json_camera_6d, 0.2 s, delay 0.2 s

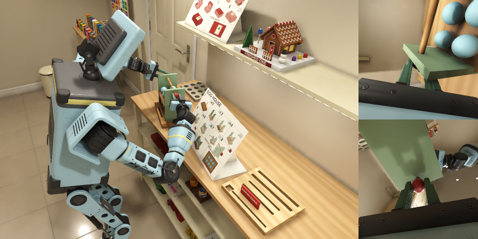R -17 -130 1513, -25 -57 79, -95 -3 -32, 27. L -85 -277 1710, 88 24 41, -42 79 44, 24. Base. Camera 999, 1 -81 -58
{"right": {"position": [-0.017, -0.130, 1.513], "rotation": [-0.205, 0.824, 0.529, -0.947, -0.031, -0.319], "gripper": 0.027}, "left": {"position": [-0.085, -0.277, 1.710], "rotation": [0.219, 0.559, -0.800, -0.419, 0.794, 0.441], "gripper": 0.024}, "base": [0.000, 0.000, 0.000]}

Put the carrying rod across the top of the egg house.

{"right": {"position": [-0.018, -0.131, 1.514], "rotation": [-0.077, 0.822, 0.564, -0.966, 0.078, -0.246], "gripper": 0.002}, "left": {"position": [-0.085, -0.277, 1.710], "rotation": [0.219, 0.558, -0.801, -0.418, 0.795, 0.439], "gripper": 0.000}, "base": [0.000, 0.000, 0.000]}
